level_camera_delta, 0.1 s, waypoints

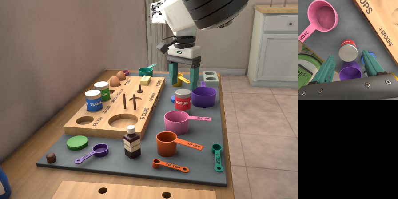R 100 314 812, 0 100 0, -74 0 67, 68. Base. Camera 436, -2 41 91, 100 4 0

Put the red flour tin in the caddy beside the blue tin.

R500503500499500499500 B500500500
